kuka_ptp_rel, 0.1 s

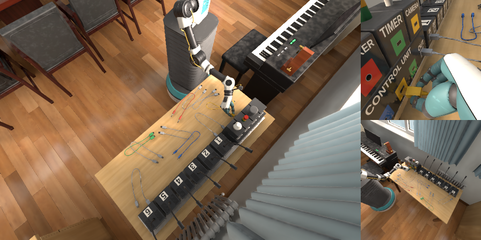R joints 29 8 63 -47 -58 127, 629 -421 49, 71 -15 -68, -15 -99 6, 5, tips 16 34 124, 16 62 126, 7 45 63, -11 43 56, -22 42 51. Torso joints 325. Base. Camera 603 -1019 1199, -20 28 -94, 81 58 0

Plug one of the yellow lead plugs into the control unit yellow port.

PTP_REL {A1 0.67, A2 -0.26, A3 -0.99, A4 -0.42, A5 -0.88, A6 1.74}
GRIP(0.0)
